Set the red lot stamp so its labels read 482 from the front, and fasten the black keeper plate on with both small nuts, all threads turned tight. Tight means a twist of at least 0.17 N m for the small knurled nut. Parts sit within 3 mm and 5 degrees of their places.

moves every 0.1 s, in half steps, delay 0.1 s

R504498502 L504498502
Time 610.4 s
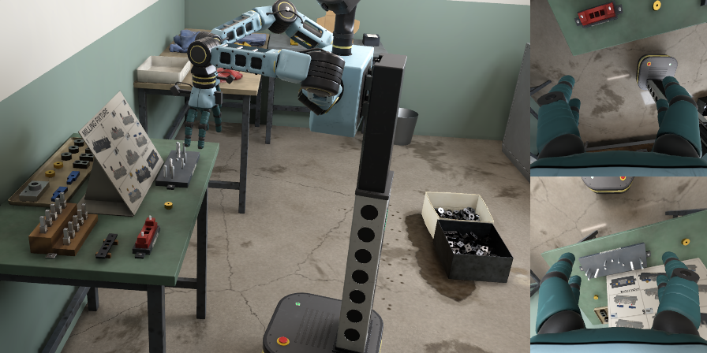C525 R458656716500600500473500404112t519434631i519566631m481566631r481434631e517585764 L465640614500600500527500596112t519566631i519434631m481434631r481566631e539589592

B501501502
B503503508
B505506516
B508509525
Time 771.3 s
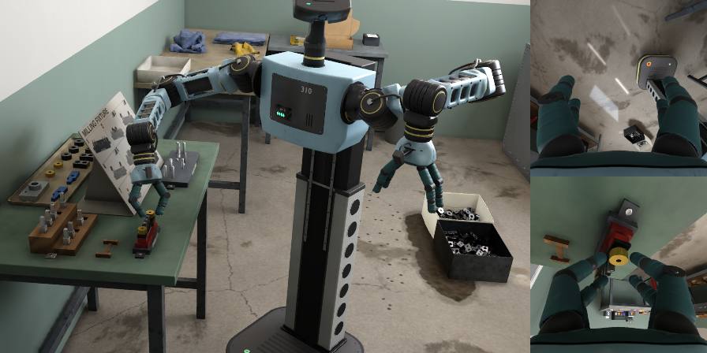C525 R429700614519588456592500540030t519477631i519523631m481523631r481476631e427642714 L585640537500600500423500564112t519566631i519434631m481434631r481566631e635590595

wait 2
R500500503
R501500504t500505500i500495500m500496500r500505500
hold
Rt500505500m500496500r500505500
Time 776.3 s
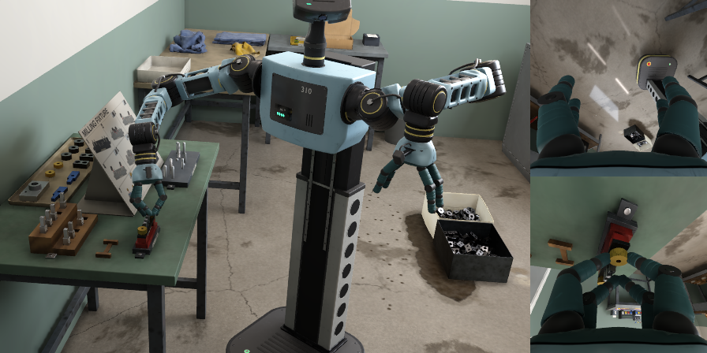C525 R428700614515588454595500532017t519483630i519517631m481505631r481496631e427641715 L585640537500600500423500564112t519566631i519434631m481434631r481566631e635590595

R500498503500516500500
R498498501500528500500
R498498501500528500500
hold
hold
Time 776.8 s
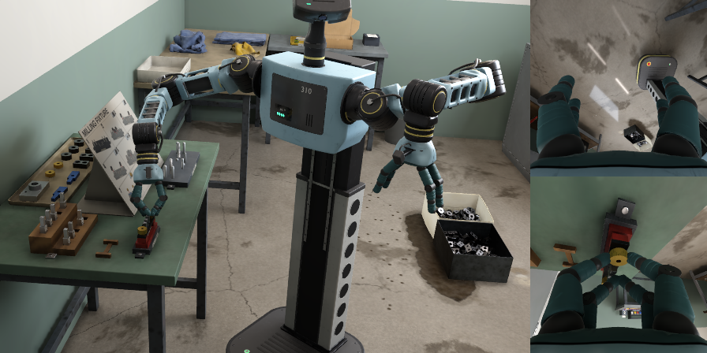C525 R428700614509588453598500519017t519483630i519517631m481505631r481496631e427641715 L585640537500600500423500564112t519566631i519434631m481434631r481566631e635590595

hold
hold
R500498503498516501500
R498498504498528501500
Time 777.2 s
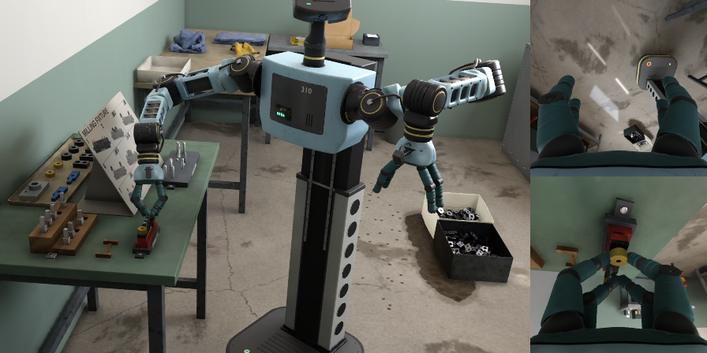C525 R428700614508588452599500517017t519484630i519517631m481505631r481496631e427641716 L585640537500600500423500564112t519566631i519434631m481434631r481566631e635590595

R498498504500528500500t500523489i500462475
hold
hold
hold
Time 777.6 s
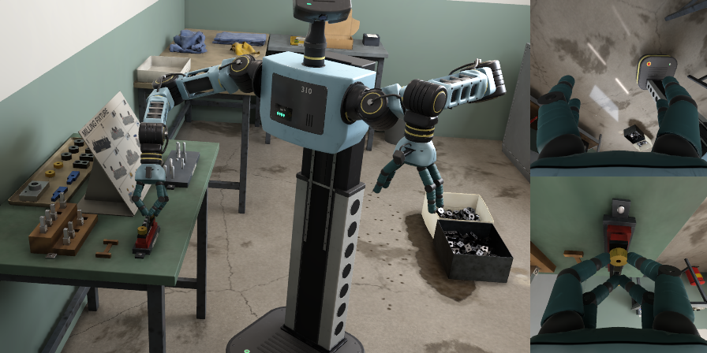C525 R427700614503588452600500505017t519483630i519517631m481505631r481496631e427641716 L585640537500600500423500564112t519566631i519434631m481434631r481566631e635590595

hold
R497498502500532500500
R495498504500560500500
R495496504498560501500e500502493
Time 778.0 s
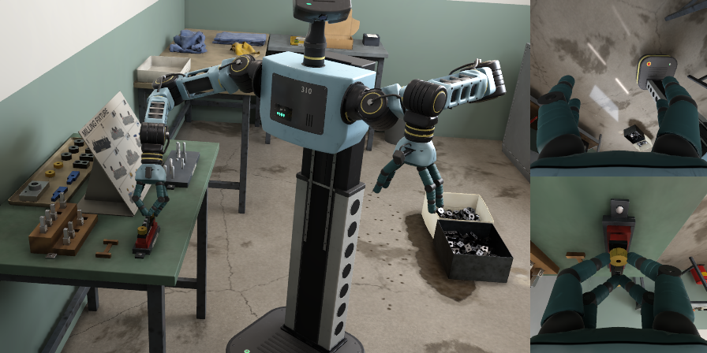C525 R427700614493588452599500485017t519483630i519517630m481506631r481496631e427642716 L585640537500600500423500564112t519566631i519434631m481434631r481566631e635590595

hold
hold
hold
hold
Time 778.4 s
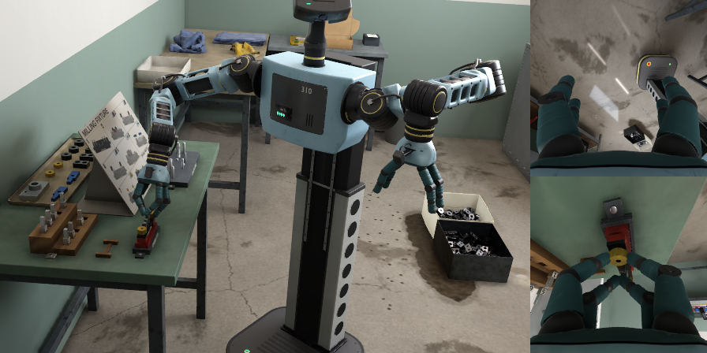C525 R426700614488587453597500476017t519483630i519517630m481505631r481496631e427642716 L585640537500600500423500564112t519566631i519434631m481434631r481566631e635589595

R500498503500516500500
R498498504500530500500
R498498504500530500500
hold
hold
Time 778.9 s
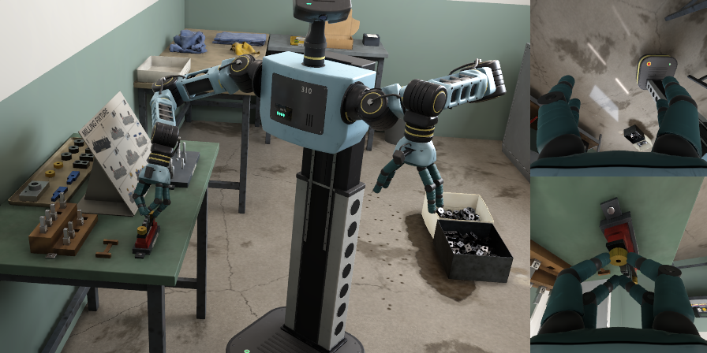C525 R426700614482587455593500462017t519483630i519517630m481505631r481496631e427643714 L585640537500600500423500564112t519566631i519434631m481434631r481566631e635589595

hold
hold
R498498504500516500500
R498498504500528500500
R498498504501528502500
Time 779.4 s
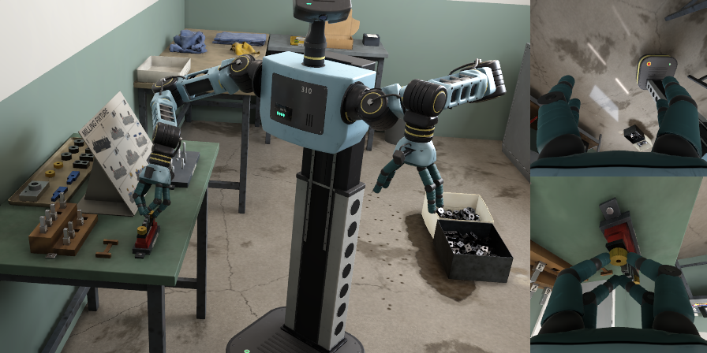C525 R426700614480587456591500458017t519483630i519517630m481505631r481496631e428644714 L585640537500600500423500564112t519566631i519434631m481434631r481566631e635589595

hold
hold
hold
hold
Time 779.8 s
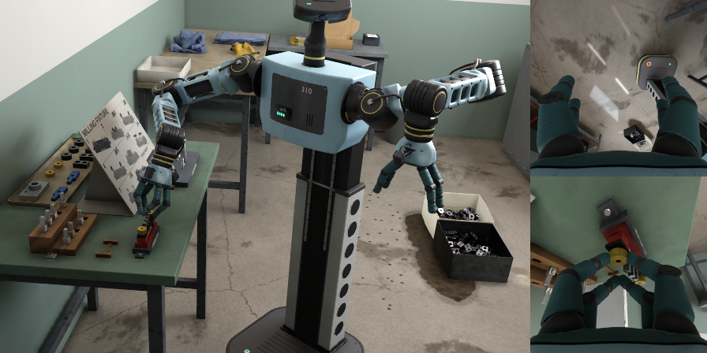C525 R426700614475587458586501449017t519483630i519517630m481505631r481496631e428645712 L585640537500600500423500564112t519566631i519434631m481434631r481566631e635589595

R498498504500516500500
R498496504500530500500
R498496504500528500500
hold
hold
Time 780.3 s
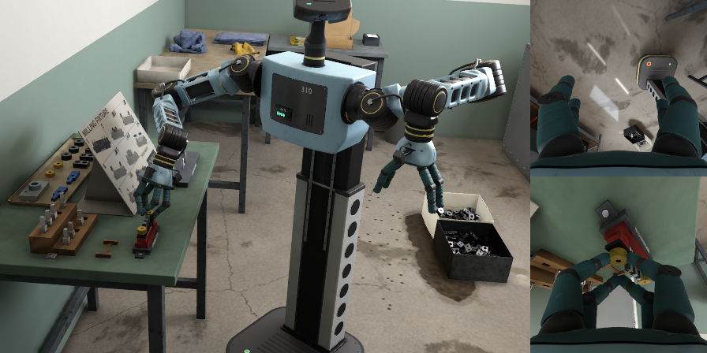C525 R425700614470587462579500438017t519483630i519517630m481505631r481496631e428647710 L585640537500600500423500564112t519566631i519434631m481434631r481566631e635589595

R500498503500502500500
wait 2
Rt500518492i500470483m500471480r500529480
Rt500506498i500489496m500489495r500511495
Rt500499500i500501500m500501500r500499500
Rt500497500i500503500m500503500r500497500
Rt500495500i500505500m500505500r500495500
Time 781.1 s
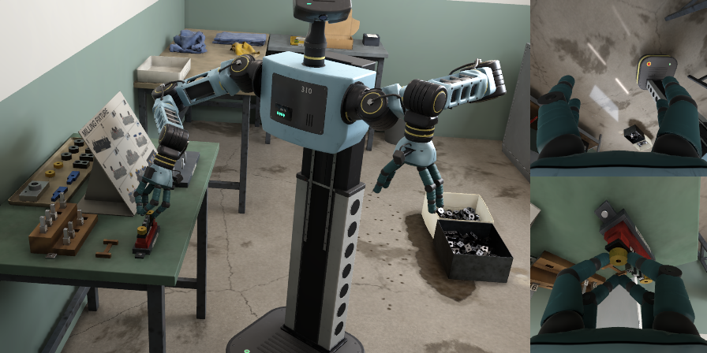C525 R425700614469587462578500438021t518481630i519519631m481507632r481494631e428647710 L585640537500600500423500564112t519566631i519434631m481434631r481566631e635589595

Rt500491500i500508500m500515499r500484499
Rt500494501i500508500
Rt500500501i500502501r500487500
R501498502500492500500i500498500
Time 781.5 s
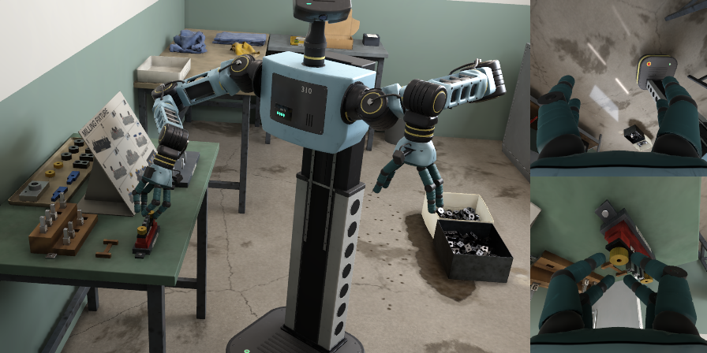C525 R425700614469587462578500437036t518474631i519526631m481519631r481481631e428647710 L585640537500600500423500564112t519566631i519434631m481434631r481566631e635589595

R504500502500452500500
R510500503500408500500
R511500504499374498500
R510498503499370498500
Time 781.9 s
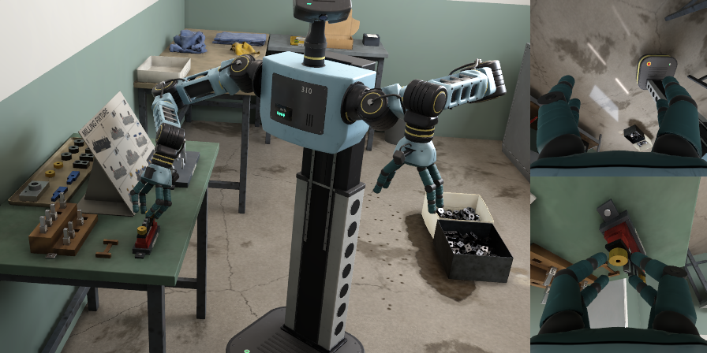C525 R427700614487588454597501475030t518477631i519524631m481523631r481477631e427643715 L585640537500600500423500564112t519566631i519434631m481434631r481566631e635589595

R506496501497406500500
R503496500497450500500
hold
hold
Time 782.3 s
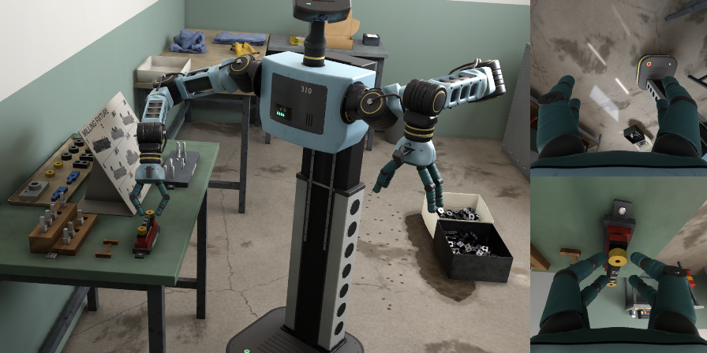C525 R428700614507588452599500516030t518477631i519523631m481523631r481477631e427641716 L585640537500600500423500564112t519566631i519434631m481434631r481566631e635589595

hold
R500500503
R498500501t500506500i500496500m500496500r500505500
hold
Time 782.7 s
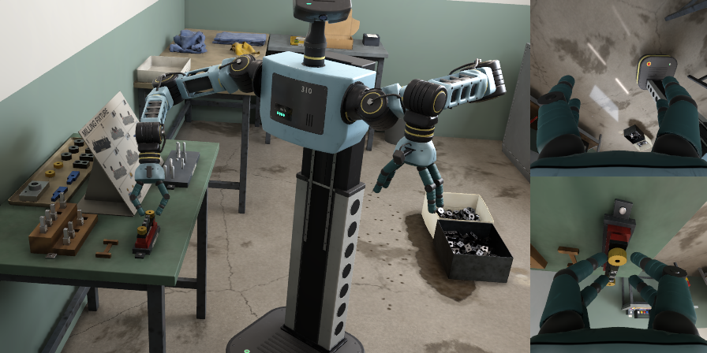C525 R428700614508588452599500516029t518478631i519523631m481522631r481478631e427641716 L585640537500600500423500564112t519566631i519434631m481434631r481566631e635589595

Rt500506500i500496500r500505500
Rt500500499i500496500m500496500r500505500
Ri500496500m500496500r500505500
Ri500501500r500505500
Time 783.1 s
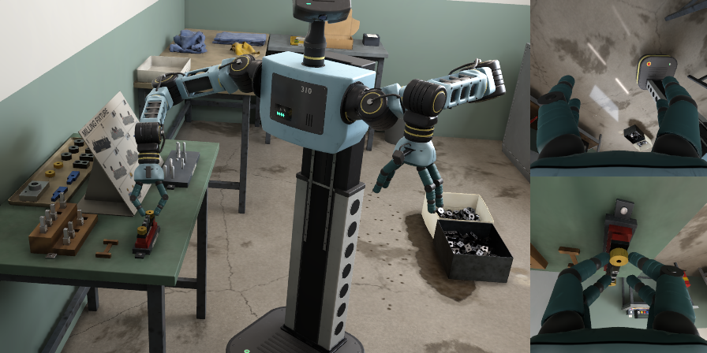C525 R428700614508588452599500516023t518481631i519520631m481518631r481483631e427641716 L585640537500600500423500564112t519566631i519434631m481434631r481566631e635589595

Ri500501500m500496500r500505500
Rm500496500r500505500
Rt500499500m500496500r500505500
Rm500496500r500505500
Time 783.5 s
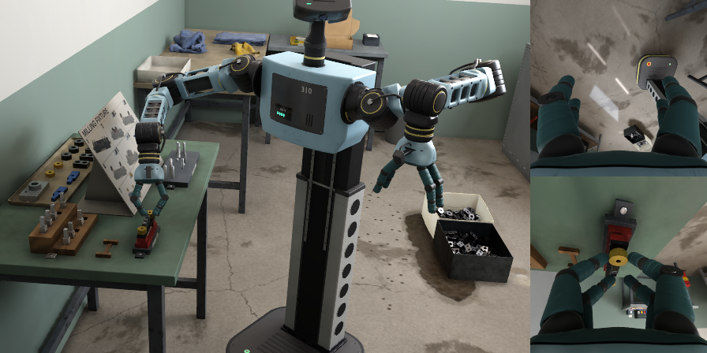C525 R428700614508588452599500516024t518480631i519520631m481514631r481489631e427641716 L585640537500600500423500564112t519566631i519434631m481434631r481566631e635589595

Rm500496500r500505500
Rm500496500r500505500
Rm500496500
Rm500496500
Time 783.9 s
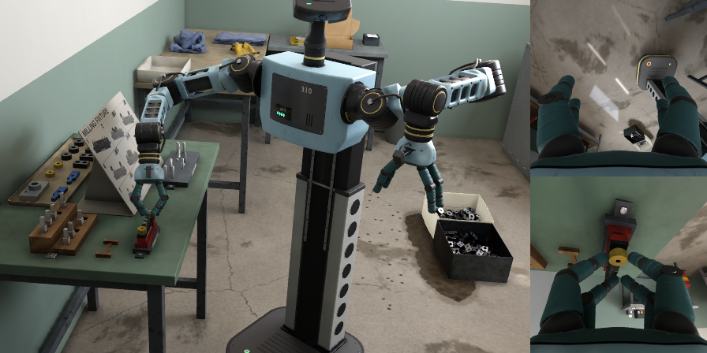C525 R428700614508588452599500516025t518479631i519520631m481509631r481494631e427641716 L585640537500600500423500564112t519566631i519434631m481434631r481566631e635589595

Rm500496500
Ri500499500m500497500
Rt500510497i500484495m500486493r500516492
Rt500504500i500495500m500496500r500502499
Rt500501500i500497499m500496498r500504498
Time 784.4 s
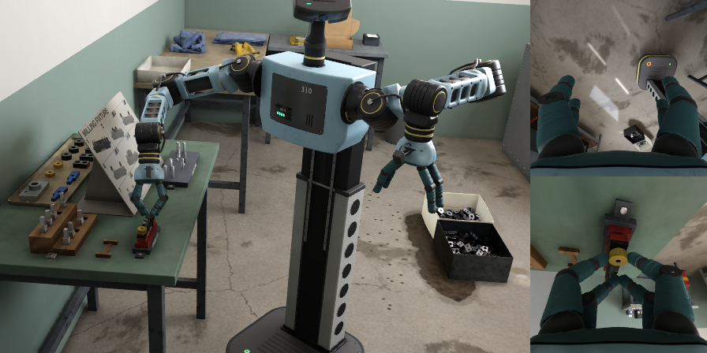C525 R428700614508588452599500516021t518481631i519518631m481507632r481495631e427641716 L585640537500600500423500564112t519566631i519434631m481434631r481566631e635589595

Rt500510497i500482493m500482491r500519490
Rt500520491i500468483m500469479r500532478
Rt500525487i500462476m500463471r500537470
hold
R500498500500498500500t500524488i500463476r500537470
R500498500500500500500
R500498500500508500500
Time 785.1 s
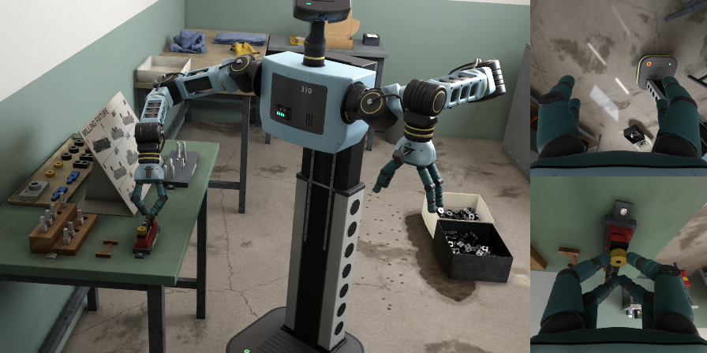C525 R428700614508588452599500517017t519483629i519517631m481506631r481497631e427641716 L585640537500600500423500564112t519566631i519434631m481434631r481566631e635589595

R500498500500518500500
hold
R500498500498510501500
hold
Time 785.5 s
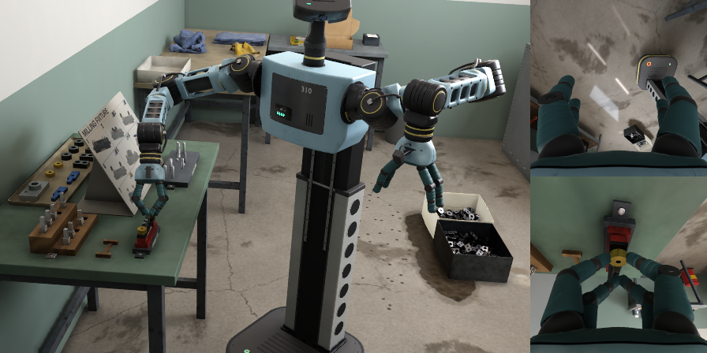C525 R427700614505588452600500509017t518483629i519516631m481506631r481497631e427641716 L585640537500600500423500564112t519566631i519434631m481434631r481566631e635589595

hold
hold
R498498501500516500500
R498498501500530500500
R498498501500528500500
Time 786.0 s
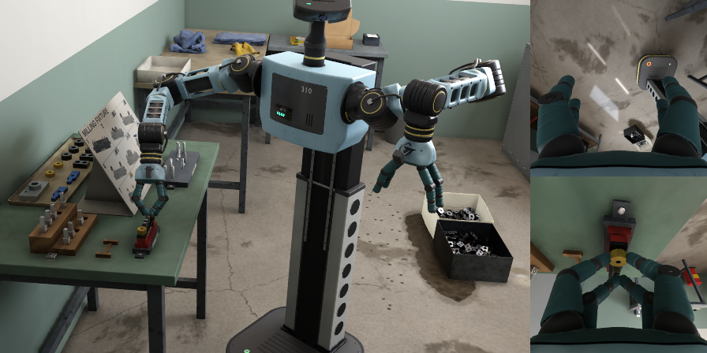C525 R427700614502588452600500504017t518483629i519516630m481506631r481497631e427641716 L585640537500600500423500564112t519566631i519434631m481434631r481566631e635589595

hold
R497498500500506500500
hold
hold
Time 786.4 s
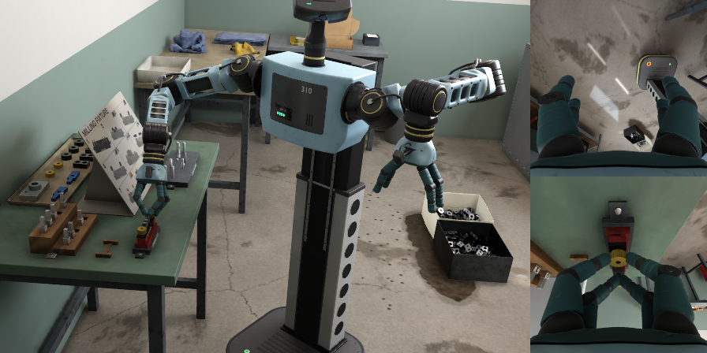C525 R427700614498588452600500495016t518483629i519516630m481506631r481497631e427641716 L585640537500600500423500564112t519566631i519434631m481434631r481566631e635589594

R500498500t500518493i500470484m500470481r500529480
Rt500506498i500489496m500489495r500511495
Rt500499500i500501500m500501500r500499500
Rt500497500i500503500m500503500r500497500
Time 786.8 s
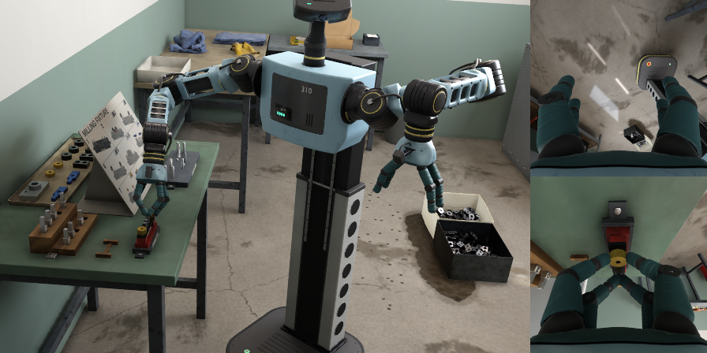C525 R427700614498588452600500494019t518482630i519517631m481507631r481495631e427641716 L585640537500600500423500564112t519566631i519434631m481434631r481566631e635589594

Rt500495500i500505500m500505500r500495500
Rt500491501i500508500m500514500r500483500
Rt500493501i500508500m500514500r500484500
Rt500498501i500503501
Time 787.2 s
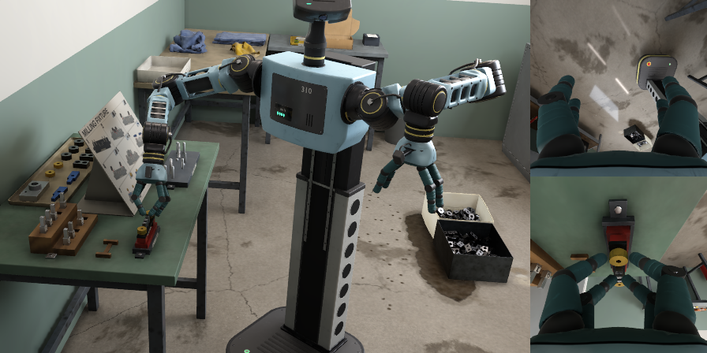C525 R427700614497588452600500494034t518474631i519524631m481518632r481483632e427641716 L585640537500600500423500564112t519566631i519434631m481434631r481566631e635589595

R500500503500496500500t500503500i500499500
R501500502500476500500i500497500
R503500500500454500500
R506500501500436500500
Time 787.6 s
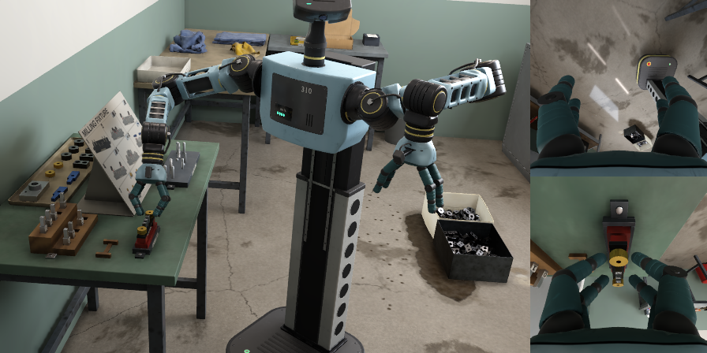C525 R427700614505588452599500510030t518477631i519524631m481523631r481477631e427641716 L585640537500600500423500564112t519566631i519434631m481434631r481566631e635589595

R506498501500432500500e494494482
R504498502498450501500
R504498502
hold
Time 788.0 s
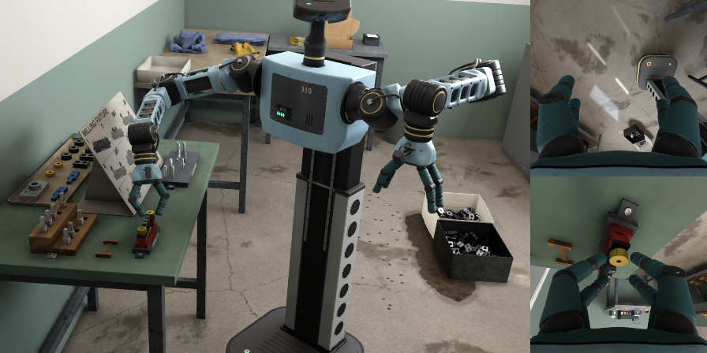C525 R428700614517588455593500536030t518477631i519523631m481523631r481477631e426640714 L585640537500600500423500564112t519566631i519434631m481434631r481566631e635589595

hold
hold
hold
R498498501t500504500i500495500m500494499r500506499
hold
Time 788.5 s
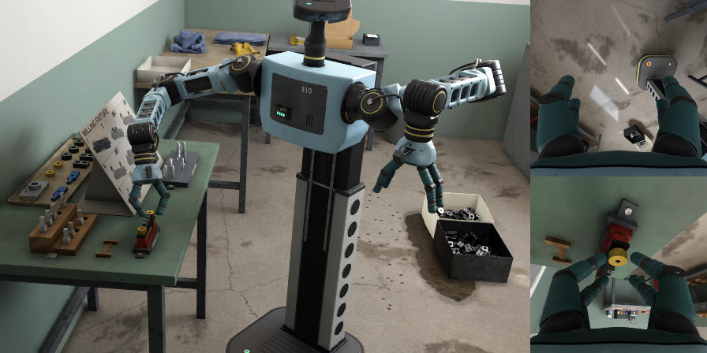C525 R428700614517588455593500536026t518479631i519521631m481521631r481479631e426640714 L585640537500600500423500564112t519566631i519434631m481434631r481566631e635589595

Rt500504500i500495500m500494500r500506500
Rt500504500i500495500m500495500r500505500
R500500503t500504500i500501500m500496500r500504500
Rt500499500i500501500m500495500r500505500
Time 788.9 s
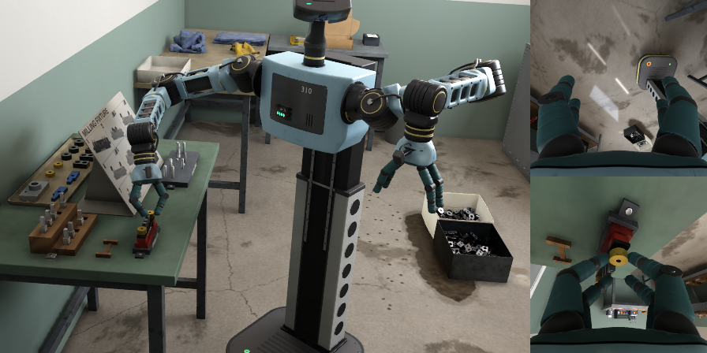C525 R428700614517588455593501536022t518482631i519520632m481515631r481485631e426640714 L585640537500600500423500564112t519566631i519434631m481434631r481566631e635589595

Rm500495500r500505500
hold
Rm500495500r500505500
Ri500499500m500495500r500505500
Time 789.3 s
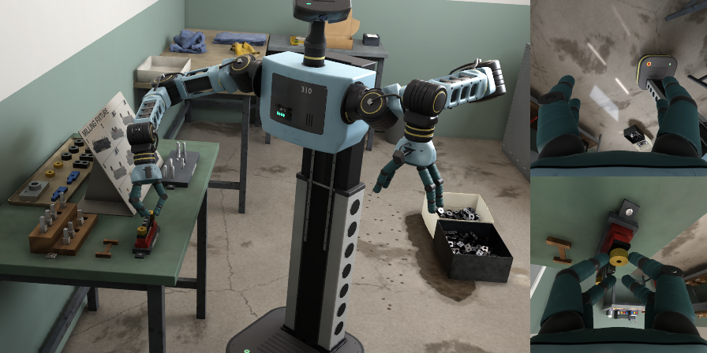C525 R428700614517588455593500536024t518480631i519521631m481510631r481490631e426640714 L585640537500600500423500564112t519566631i519434631m481434631r481566631e635589595

Rm500495500r500505500
Rm500495500r500505500
Rt500504499i500492497m500494497r500506497
Rt500515494i500476490m500480488r500521488
Rt500524489i500464480m500468477r500532476
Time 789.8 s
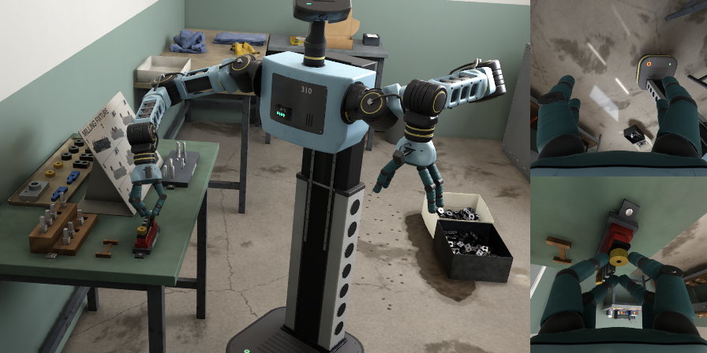C525 R428700614517588455593500536021t518481630i519519631m481506631r481494631e426640714 L585640537500600500423500564112t519566631i519434631m481434631r481566631e635589595

Rt500525487i500462476m500466473r500534473
hold
Rt500523489
R501498502500502500500
R498498501500522500500
R498498501500540500500
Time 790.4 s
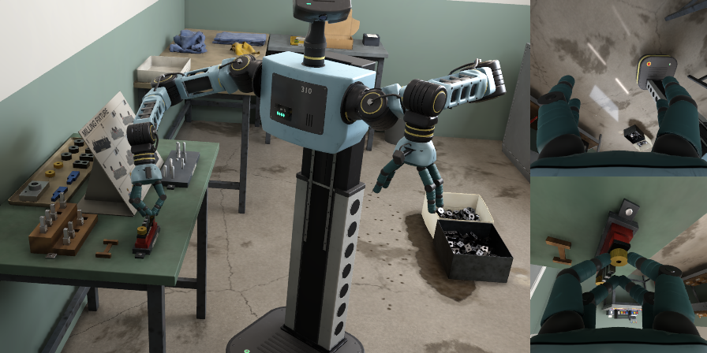C525 R428700614517588455594500535017t518484629i519517630m481505630r481495630e426640714 L585640537500600500423500564112t519566631i519434631m481434631r481566631e635589595

R497496502500540500500
hold
hold
hold
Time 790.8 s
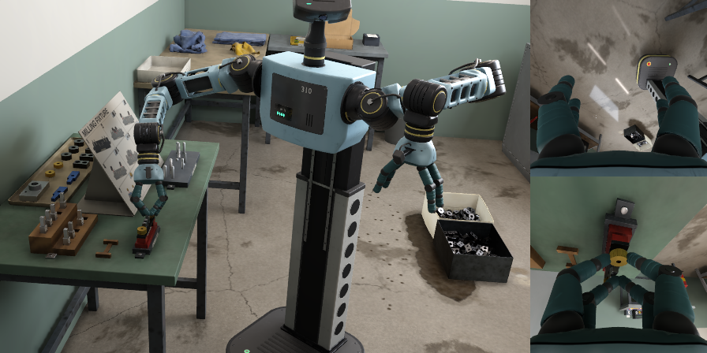C525 R428700614508588453599500517017t518483630i519517630m481505630r481495630e427640715 L585640537500600500423500564112t519566631i519434631m481434631r481566631e635589595

hold
R498498501500516500500
R498498501500530500500
R498498501500530500500
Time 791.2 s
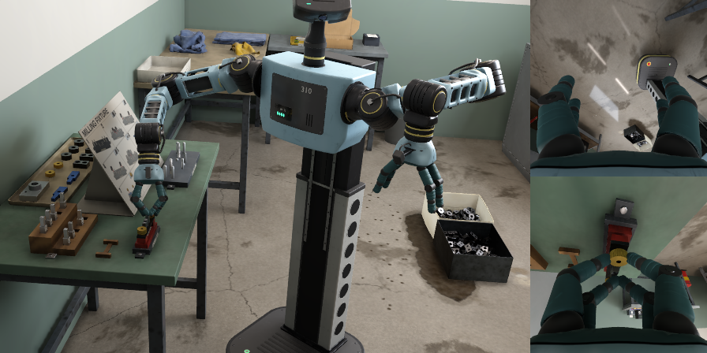C525 R427700614505588452599500510017t517483630i519517630m481505630r481495630e427640716 L585640537500600500423500564112t519566631i519434631m481434631r481566631e635589595

hold
hold
hold
hold
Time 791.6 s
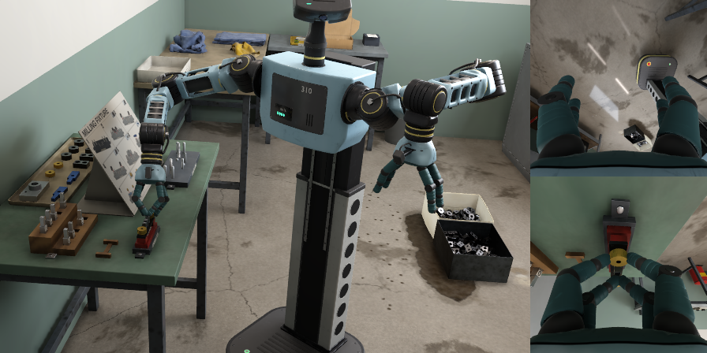C525 R427700614502588452600500503017t517483630i519517630m481505630r481495630e427640716 L585640537500600500423500564112t519566631i519434631m481434631r481566631e635589595

R497496502498516501500
R497496502498528501500
R497496502498528501500
R498498501500518500500
Rt502524488i499463478
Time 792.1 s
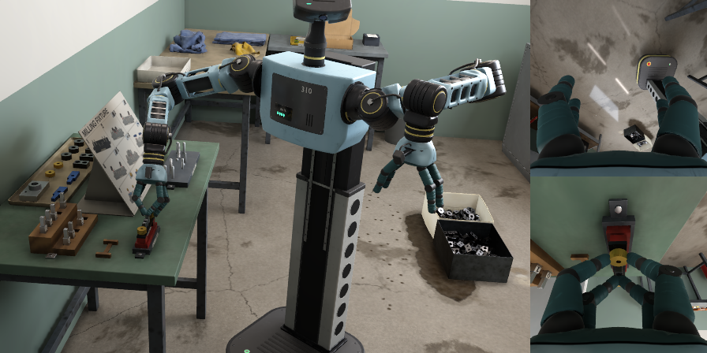C525 R427700614495587451599500490017t517483630i519517630m481505630r481495630e427641716 L585640537500600500423500564112t519566631i519434631m481434631r481566631e635589595

hold
hold
R497498502500516500500
R497498502500530500500
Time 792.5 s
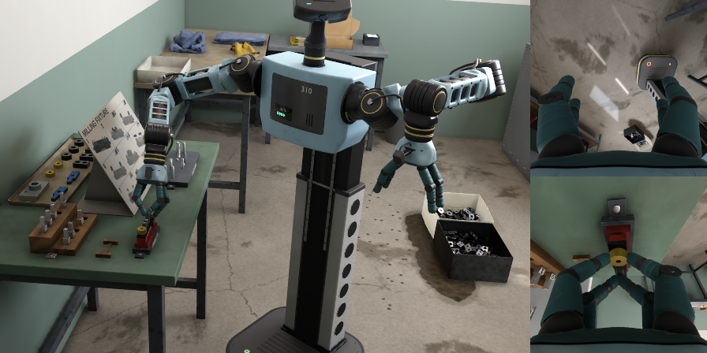C525 R427700613495587452599500489017t518483630i519517630m481505630r481495630e427641716 L585640537500600500423500564112t519566631i519434631m481434631r481566631e635589595

R497498502500528500500
R497498502500518500500
hold
hold
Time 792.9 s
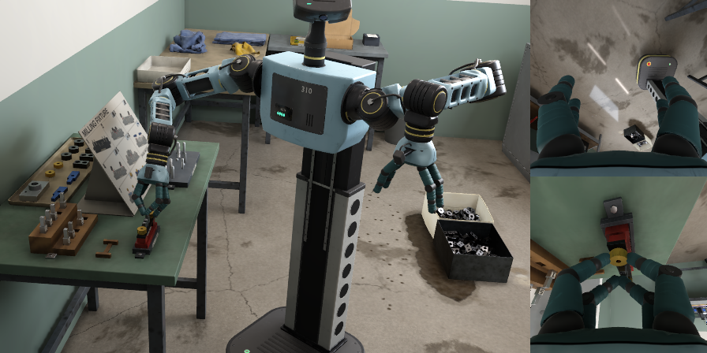C525 R426700614489588453597500476018t519483630i519517630m481505630r481495630e427642715 L585640537500600500423500564112t519566631i519434631m481434631r481566631e635589595

hold
R497498500501516502500
R497498500501528502500
R497498500498528501500
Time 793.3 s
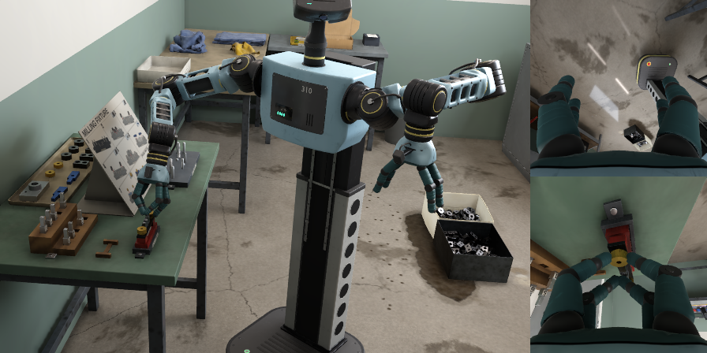C525 R426700614485588455595500468016t520485629i519517630m481505630r481495630e427643715 L585640537500600500423500564112t519566631i519434631m481434631r481566631e635590594

R497498500498516501500
hold
R498498497
hold
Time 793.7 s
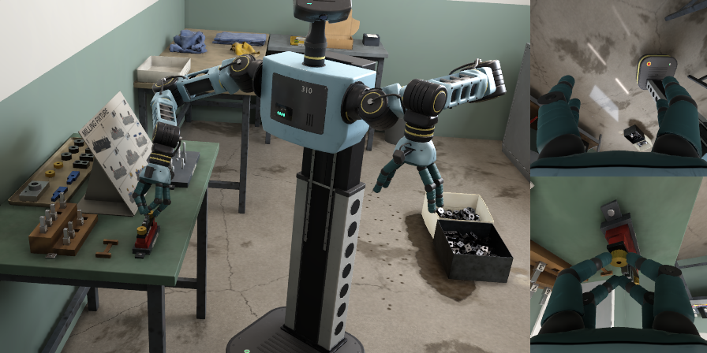C525 R426700614482588455592500462016t519484629i519517630m481505630r481495630e427643714 L585640537500600500423500564112t519566631i519434631m481434631r481566631e635590594

Rt499517492i500471485m500474482r500527482
Rt500506498i500489496m500490495r500510495
Rt500499500i500501500m500501500r500499500
Rt500497500i500503500m500503500r500497500
Rt500495500i500504500m500505500r500495500
Rt500491501i500506500m500514500r500485500
Ri500506500m500514501
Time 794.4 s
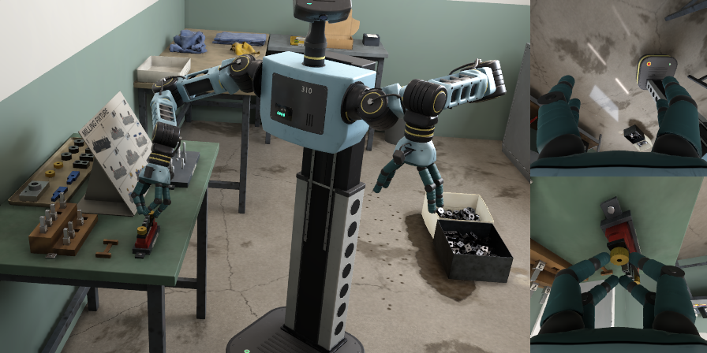C525 R425700613481587455592500462027t519479630i519522631m481511630r481489630e427643714 L585640537500600500423500564112t519566631i519434631m481434631r481566631e635590594

Rt499498502i500504501r500488501
R501496504t499502501i500499501
R501480504m500503500
R502458503i500497500
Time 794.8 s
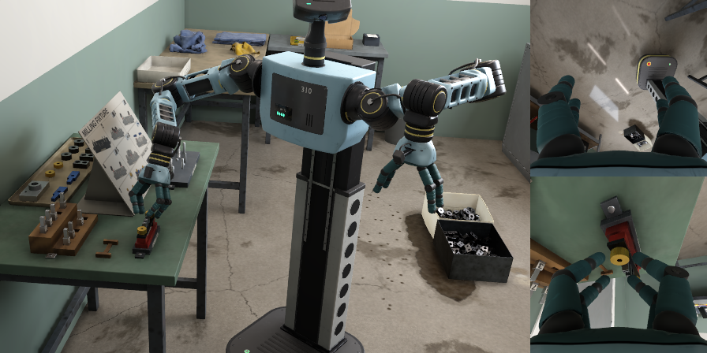C525 R425699614481587455592500462033t519476631i519525631m481521631r481478631e427643714 L585640537500600500423500564112t519566631i519434631m481434631r481566631e635589595

R509428506r500499500
R517408509
R531412517e492468506
R540430523
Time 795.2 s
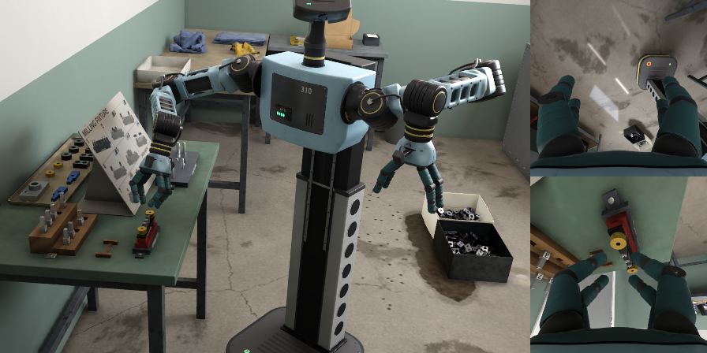C525 R428686615481587455592500462030t518477631i519523631m481523631r481477631e426639715 L585640537500600500423500564112t519566631i519434631m481434631r481566631e635589595

R535460519
hold
R506494505
hold
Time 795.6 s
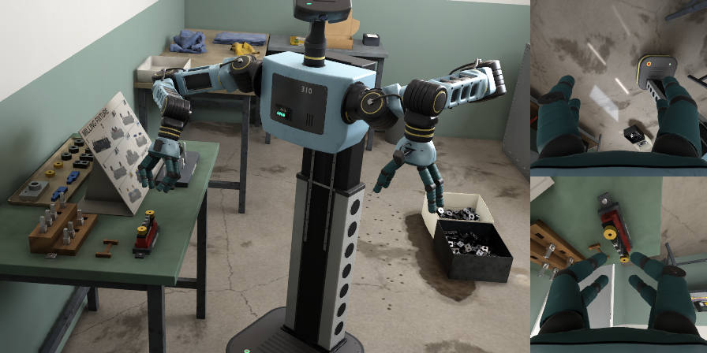C525 R432681617481587455592500462030t518477631i519523631m481523631r481477631e426637716 L585640537500600500423500564112t519566631i519434631m481434631r481566631e635590595

hold
hold
hold
hold
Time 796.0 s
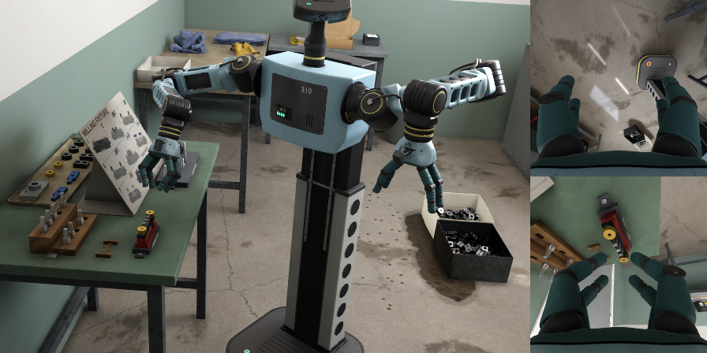C525 R432680617481587455592500462030t518477631i519523631m481523631r481477631e426637716 L585640537500600500423500564112t519566631i519434631m481434631r481566631e635590595

hold
hold
hold
hold
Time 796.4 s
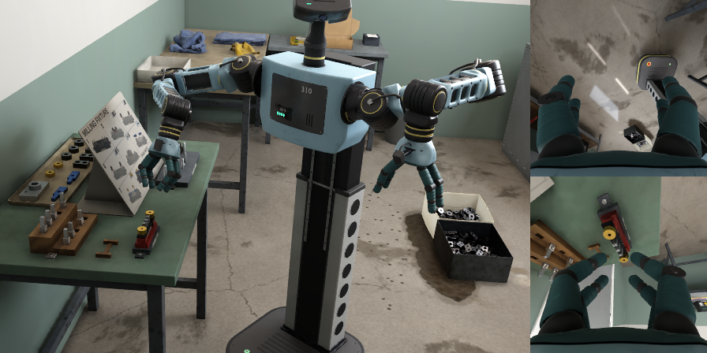C525 R432680617481587455592500462030t518477631i519523631m481523631r481477631e426637716 L585640537500600500423500564112t519566631i519434631m481434631r481566631e635590595

done
